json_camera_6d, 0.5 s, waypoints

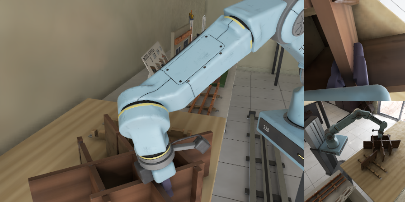R 31 184 541, 24 84 48, 43 35 -83, 11. Base. Camera 482, 0 -92 -39
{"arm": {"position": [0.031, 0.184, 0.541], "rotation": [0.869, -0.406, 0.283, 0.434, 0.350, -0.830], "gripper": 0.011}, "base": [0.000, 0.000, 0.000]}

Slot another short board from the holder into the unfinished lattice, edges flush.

{"arm": {"position": [0.031, 0.185, 0.543], "rotation": [0.868, -0.408, 0.284, 0.435, 0.350, -0.830], "gripper": 0.026}, "base": [0.000, 0.000, 0.000]}
